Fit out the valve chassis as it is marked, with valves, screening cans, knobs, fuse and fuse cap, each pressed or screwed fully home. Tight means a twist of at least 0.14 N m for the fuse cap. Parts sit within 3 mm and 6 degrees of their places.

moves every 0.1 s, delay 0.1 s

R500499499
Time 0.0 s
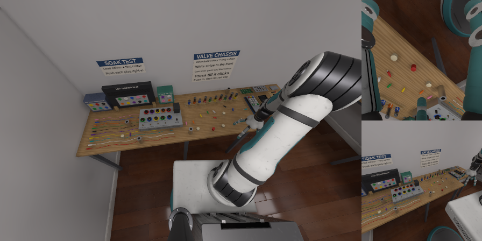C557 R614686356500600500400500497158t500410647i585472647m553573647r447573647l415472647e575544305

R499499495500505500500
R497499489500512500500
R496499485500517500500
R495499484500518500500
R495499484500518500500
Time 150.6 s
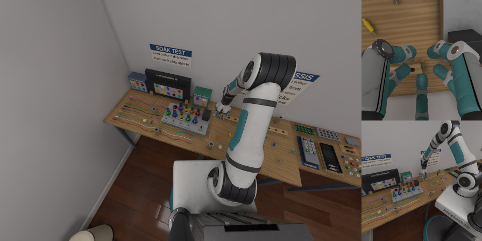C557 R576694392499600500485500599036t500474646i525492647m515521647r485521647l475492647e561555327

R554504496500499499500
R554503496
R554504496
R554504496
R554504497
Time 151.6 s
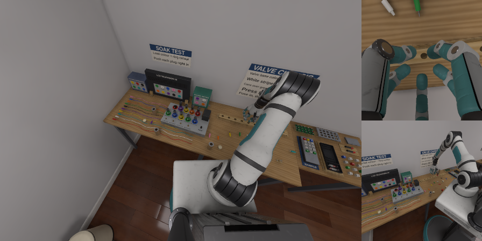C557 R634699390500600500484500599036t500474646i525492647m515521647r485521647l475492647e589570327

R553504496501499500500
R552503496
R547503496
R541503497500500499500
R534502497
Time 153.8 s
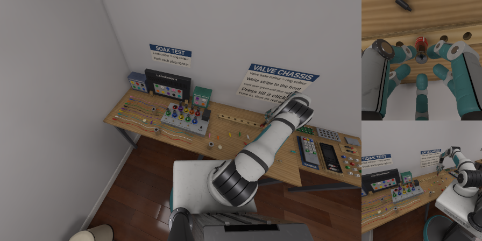C557 R677703390500600500483500599036t500474646i525492647m515521647r485521647l475492647e609600326

R502531504
R500529501
R499521500
R499510499
hold
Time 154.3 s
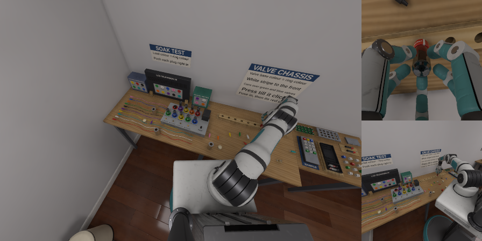C557 R679717392499600500484500599036t500474646i525492647m515521647r485521647l475492647e609618327

hold
Rt500501500i498501500m499498500r501498500l502501500
R499499499t500504500i495502500m497496500r503495500l505502500
Rm497496500
Rt500504501i495501500m496496500r503495500l506502500
Rt500504501i494501500m496495500r503495500l506501500
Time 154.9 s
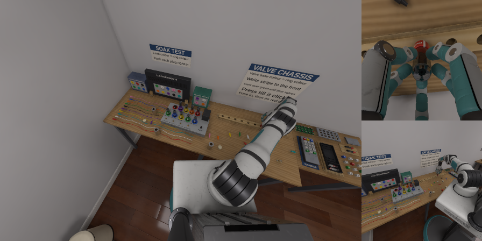C557 R679718392500600500484500599029t500477646i521493647m513518647r487518647l479493647e609619327

Rt500505500i494501500r503495500l506502500
Ri499500499m500499499r501499499l501500499
Rt500507496i491503494m494492494r506492494l510504494
Rt500512493i483506489m489485489r511486489l518506489
Rt500516491i478507486m486481486r514481486l523507486
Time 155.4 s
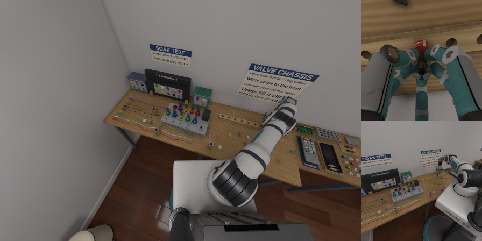C557 R679718392500600500484500599024t500480647i519494647m512516647r488516647l481494647e609619327

Ri479507487
hold
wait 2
R499486499
R496472500
R485462502
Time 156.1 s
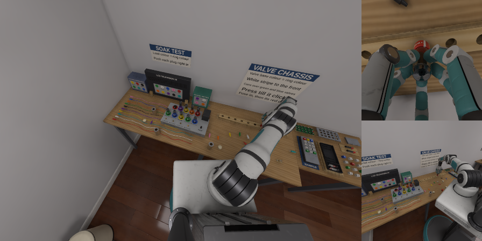C557 R679717392500600500484500599021t500481647i518494646m511515646r489515646l482495647e609617327

R471462505500499500500
R458468508500497500500
R450477510500497500500
R447484511500497500500
R447488511500496500500m486483487l522506486
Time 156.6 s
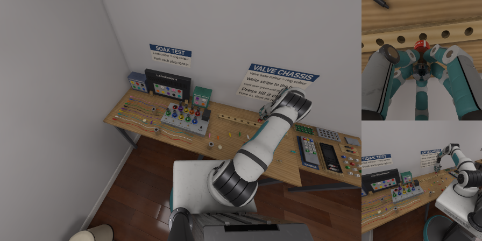C557 R662700396500600501481499598021t500481647i518494646m511515646r489515646l482495647e601590329

R446490511499496501500
R446490511499496501500
R446490511500497500500
R446489511500497500500
R445489511500496501500
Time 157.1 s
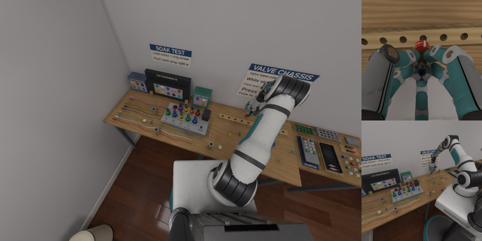C557 R634695402501600500475500597021t500481646i518494646m511515646r489515646l482495647e587575331

R446490511500496501500i480508488
R446490511500497500500
R446490511500497500500
R447490511500496501500
R447490511500496501500
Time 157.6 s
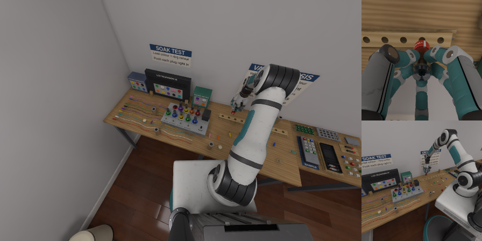C557 R605690408501600500469500595021t500481646i518494646m511515646r489515646l482495647e573566333

R447491511500496500500
R447490512501497500500
R447491511500497501500
R447490511500496501500
R447490511500496501500
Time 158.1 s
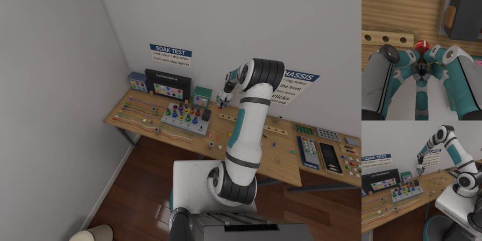C557 R576685414500600500463500593021t500481646i518495646m511515646r489515646l482495647e560562334

R447490511500497500500
R447490511500497500500
R447491511500496501500
R447491511500496501500
R447491511500496501500
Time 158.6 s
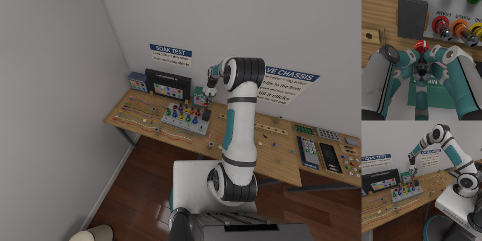C557 R547681420500600500456500590021t500481646i518495646m511515646r489515646l482495647e547561335

R448490512501497500500
R448490512501497500500
R448490511500496501500
R448490511500496501500m485483487l522505486
R448491511500497501500
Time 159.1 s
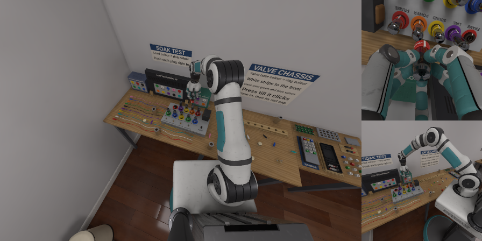C557 R519676426500600500450500587021t500481646i518495646m511515646r489515646l482495647e534566337

R449491510500497500500
R453494509500497500500
R459497509501497501500
R467502507501497501500
R474505505
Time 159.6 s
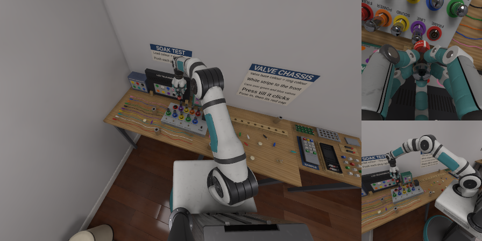C557 R492673432500600500445500584021t500481646i518495646m511515646r489515646l482494647e522575340

R484509503
R492510501500499500500
R498506499
hold
hold
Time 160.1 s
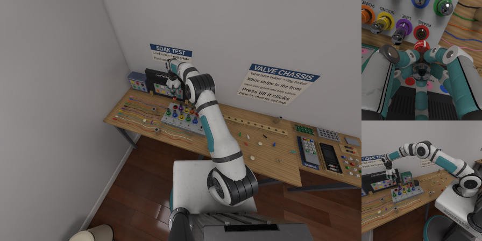C557 R484677433501600500444501583021t500481646i518495646m511515646r489515646l482494647e518582342

hold
hold
R502499499
R503499499
R503499499
hold
